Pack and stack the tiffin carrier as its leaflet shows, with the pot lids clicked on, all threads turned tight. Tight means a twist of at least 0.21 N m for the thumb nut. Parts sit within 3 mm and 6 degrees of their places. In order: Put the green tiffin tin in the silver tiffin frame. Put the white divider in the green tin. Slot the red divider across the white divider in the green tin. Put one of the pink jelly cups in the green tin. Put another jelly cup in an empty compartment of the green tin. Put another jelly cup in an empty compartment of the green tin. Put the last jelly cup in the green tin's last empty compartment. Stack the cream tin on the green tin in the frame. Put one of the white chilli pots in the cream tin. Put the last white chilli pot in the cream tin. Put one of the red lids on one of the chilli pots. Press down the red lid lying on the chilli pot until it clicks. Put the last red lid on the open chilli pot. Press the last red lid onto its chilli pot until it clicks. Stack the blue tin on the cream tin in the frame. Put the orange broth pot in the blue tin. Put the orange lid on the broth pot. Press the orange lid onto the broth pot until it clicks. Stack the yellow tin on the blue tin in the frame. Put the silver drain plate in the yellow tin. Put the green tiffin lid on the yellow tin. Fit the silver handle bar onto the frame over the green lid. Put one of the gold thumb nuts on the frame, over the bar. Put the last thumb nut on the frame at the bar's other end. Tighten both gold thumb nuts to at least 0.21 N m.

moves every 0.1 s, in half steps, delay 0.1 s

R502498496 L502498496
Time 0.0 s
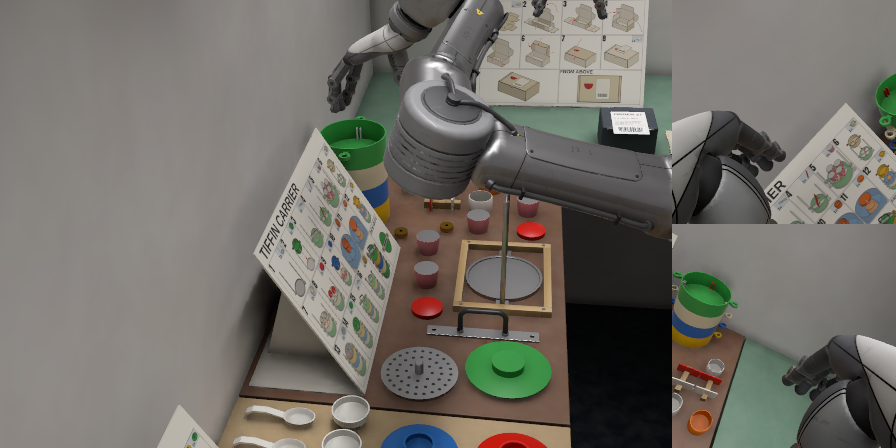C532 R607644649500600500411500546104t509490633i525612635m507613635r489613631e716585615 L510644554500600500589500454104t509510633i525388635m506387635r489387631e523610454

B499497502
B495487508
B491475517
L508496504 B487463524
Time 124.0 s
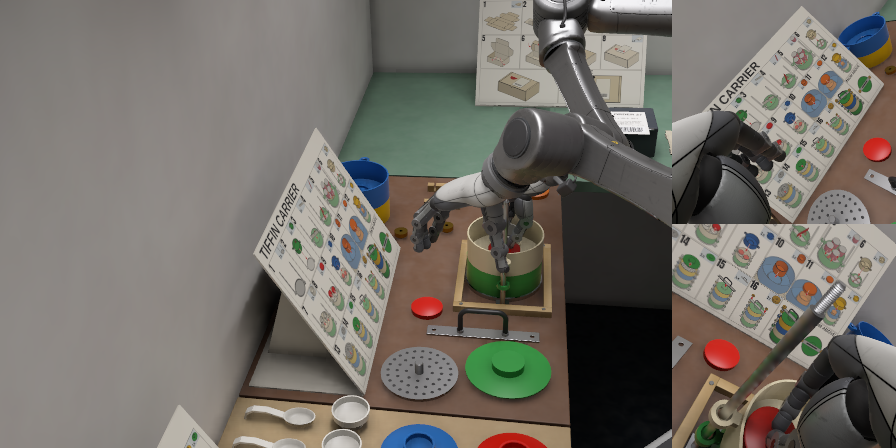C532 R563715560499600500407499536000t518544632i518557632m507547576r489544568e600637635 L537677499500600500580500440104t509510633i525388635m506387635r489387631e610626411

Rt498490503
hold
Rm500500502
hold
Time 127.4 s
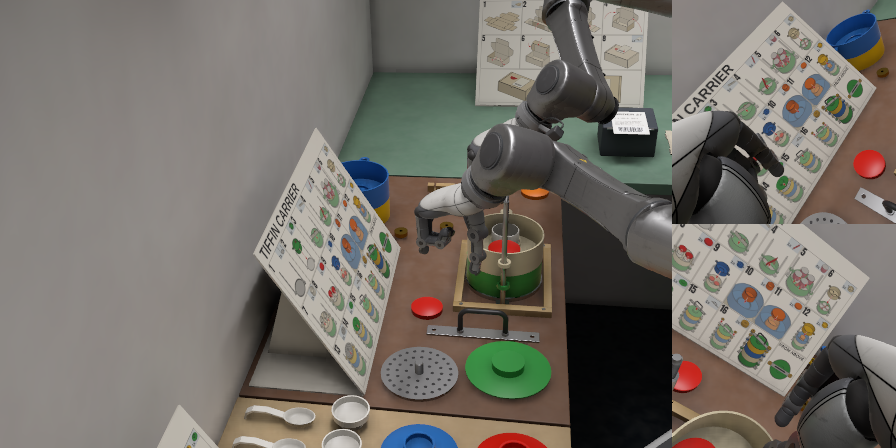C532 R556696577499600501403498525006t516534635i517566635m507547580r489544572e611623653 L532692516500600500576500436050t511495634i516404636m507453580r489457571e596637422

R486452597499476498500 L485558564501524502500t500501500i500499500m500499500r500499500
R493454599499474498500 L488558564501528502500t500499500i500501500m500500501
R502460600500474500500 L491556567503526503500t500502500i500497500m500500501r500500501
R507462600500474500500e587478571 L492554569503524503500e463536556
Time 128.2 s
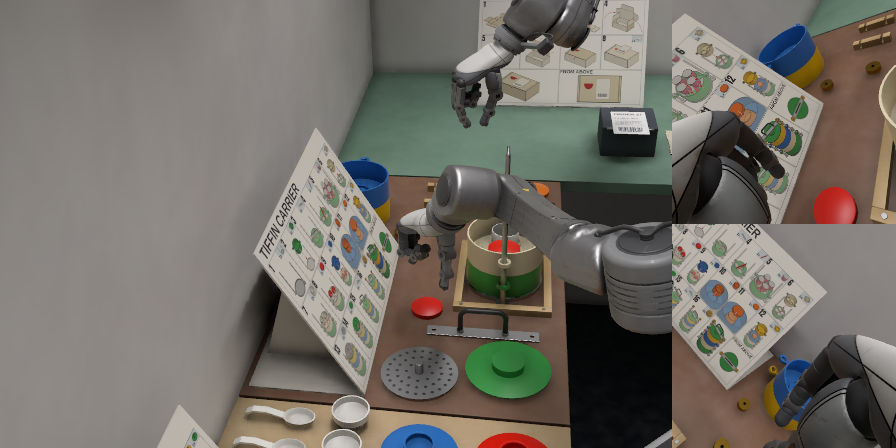C532 R559681619499600500401499487006t516534635i517566635m507547580r489544572e649613684 L527718544500600501555501416048t511493634i516405636m507453581r489456572e581654444

R536480595499482498500 L501562533
R535484587500486500500 L501560517
R530488571 L501548507
R522490552502498499500 L500534500
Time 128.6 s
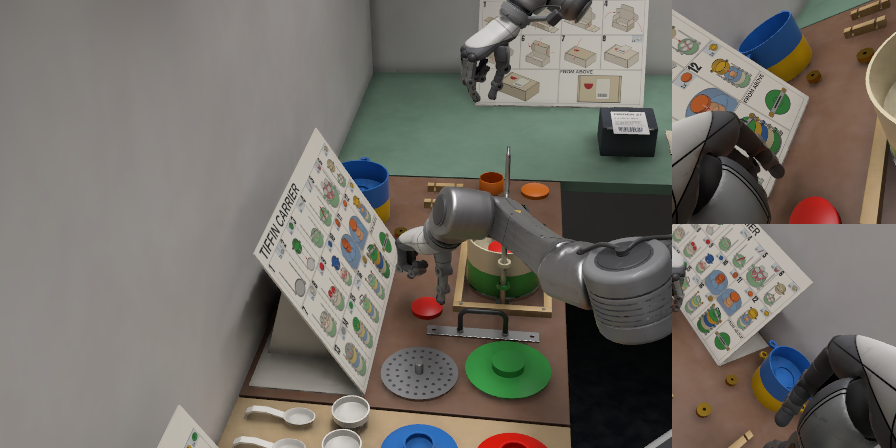C532 R565677636499600499403499477006t516534635i517566635m507547580r489544572e663612689 L527729549500600501555501416048t511493634i516405636m507453581r489456572e580662449

R511494530 L500518497
hold
hold
R502498496
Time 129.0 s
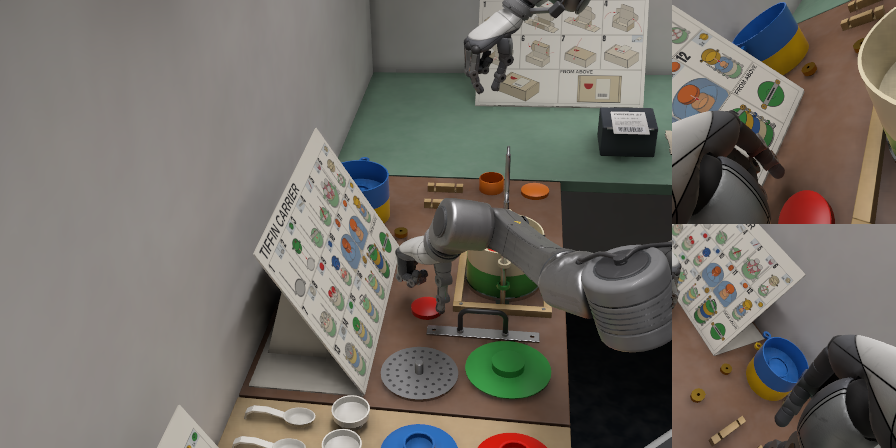C532 R567677642499600500403499477006t516534635i517566635m507547580r489544572e669611691 L527733549499600501555502416048t511493634i516405636m507453581r489456572e581665450

hold
hold
R502498496
L502498496
R502498496
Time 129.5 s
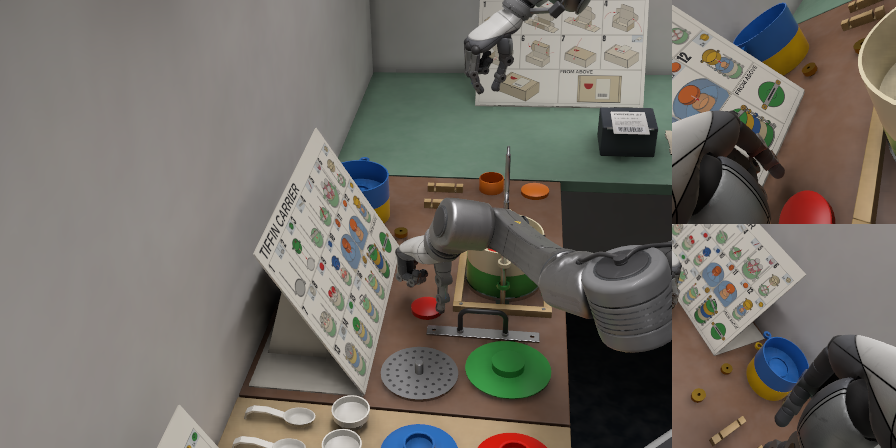C532 R567677642500600500403500477006t516534635i517566635m507547580r489544572e669611691 L527733549499600501555502416048t511493634i516405636m507453581r489456572e581665449

hold
hold
hold
L504504502500502500500t500499500i500501500
L504512505t501498500i500502500
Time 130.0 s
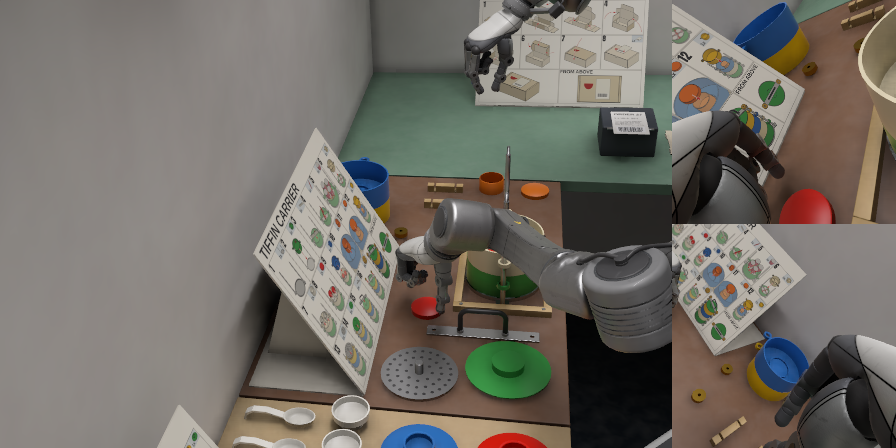C532 R567677641500600500403500477006t516534635i517566635m507547580r489544572e669611691 L527733549499600501554502416048t511493634i516405636m507453581r489456572e581665450

L503522503
L502526499t501498500i500502500
L503522497t501497500i500503500
L503514497
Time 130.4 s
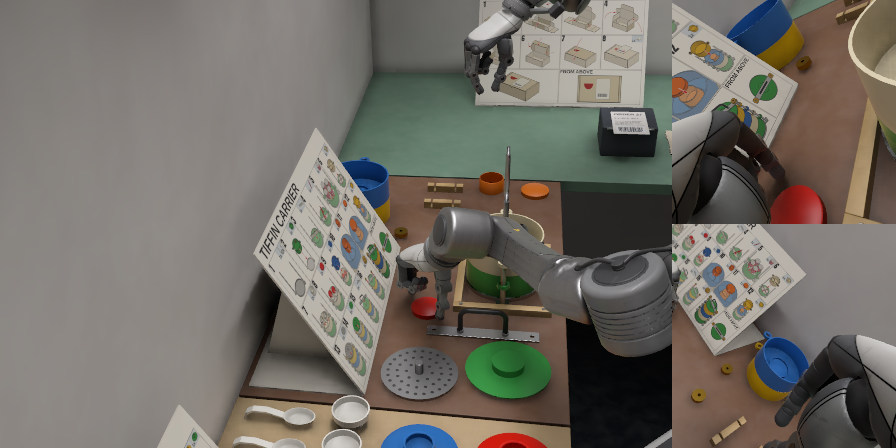C532 R567677641500600500403500477006t516534635i517566635m507547580r489544572e669611691 L527738549500600501554501416045t512491634i516407636m507453581r489456572e581668451

Li500503500
Lt501497500i500503500
R502498499
Li500503500
Li500504500
hold
Li500505500
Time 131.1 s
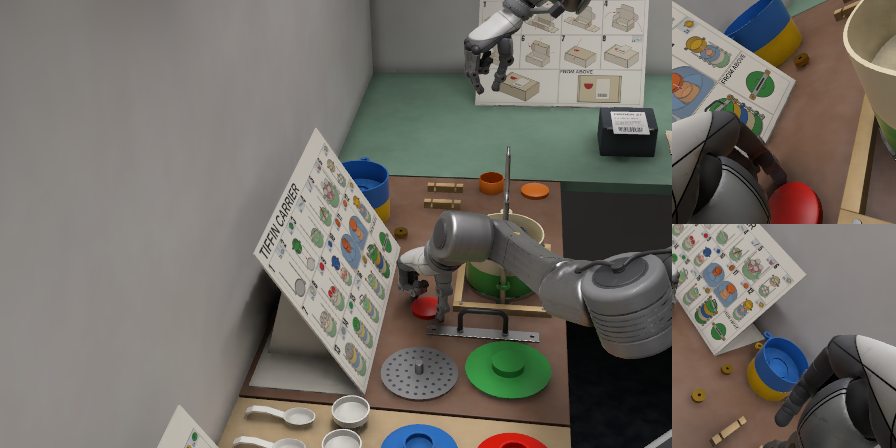C532 R567677642500600500403500477006t516534635i517566635m507547580r489544572e669611691 L527739549499600501554501416039t512489634i516415636m507453581r489456572e581669451

Li500505500
Lt500502500i500505500
Li500506500
Li500507499
Li500507499
L503500497i500507500
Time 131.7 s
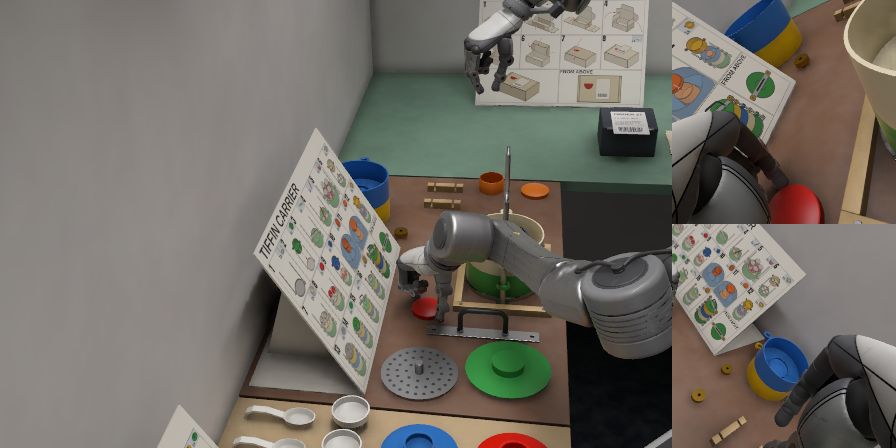C532 R567677642500600500403500477006t516534635i517566635m507547580r489544572e669611691 L527739549499600502554502416038t512491634i516421636m507453581r489456572e581669451

L502496499t500497500i500503500m500500499r500500499
Lt500496500m500500497r500500497
Lt500494500i500503499
Lm500500497r500500497
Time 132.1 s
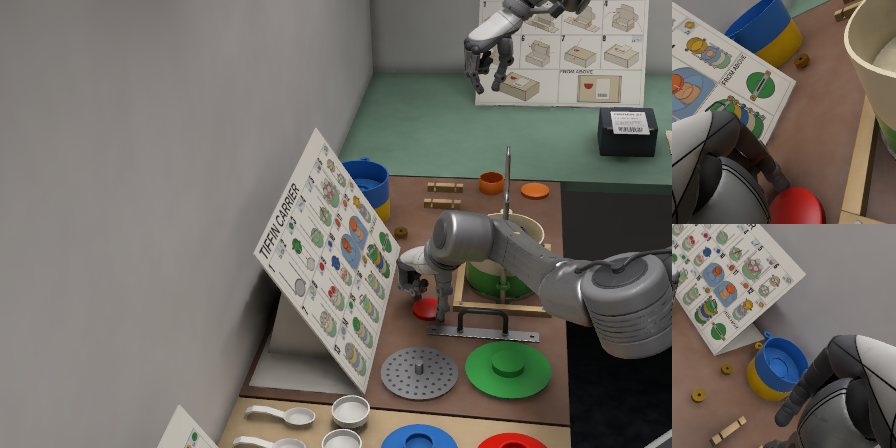C532 R567677642500600500403500477006t516534635i517566635m507547580r489544572e669611691 L527738549499600501554501416037t512491634i516422636m507453579r489456570e581669451

hold
hold
L503484497t500496500
L503466497t500497500
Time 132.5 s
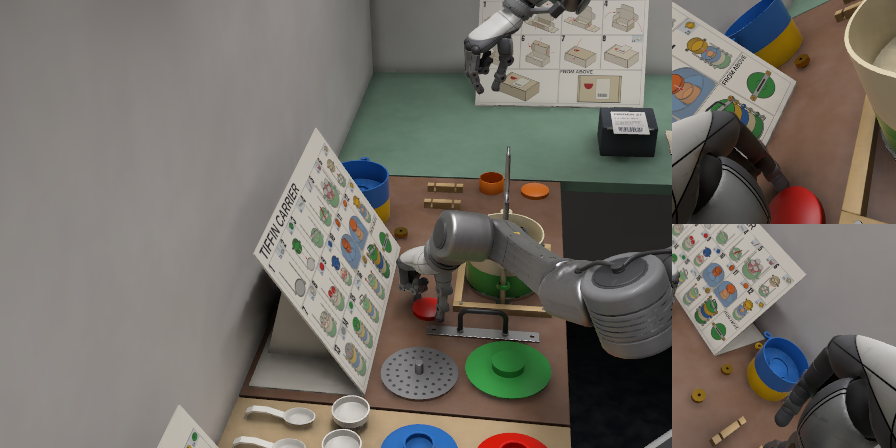C532 R567677641500600500403500477006t516534635i517566635m507547580r489544572e669611691 L527738549499600501554501416037t512490634i516422636m507453577r489456568e581668451

L503442500
L504422502i500503500
L506404508500496500500r500500501e487442500
L513398513500490500500t500497500m500500501
